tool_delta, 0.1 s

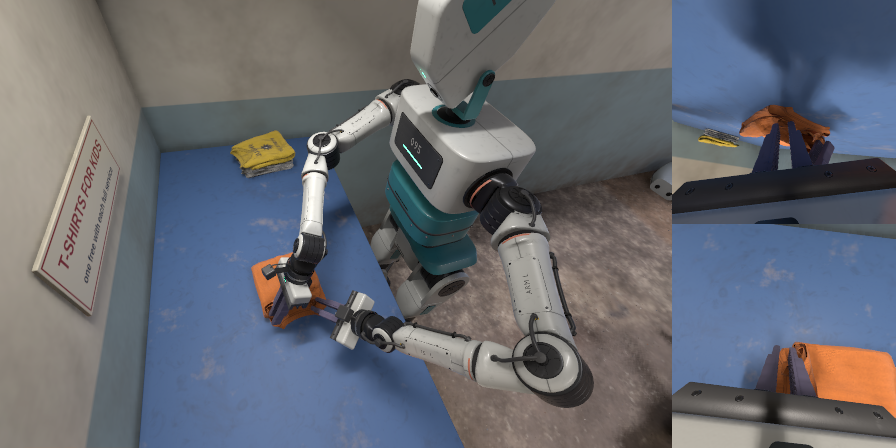R -101 814 359, -33 91 -24, -37 11 92, 16. L 14 814 395, -61 60 53, -43 31 -85, 16. Base. Camera 858, 6 76 65, 100 -8 0

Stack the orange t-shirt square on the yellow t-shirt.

R499491502502502500500 L504506494500500500500 B500500500
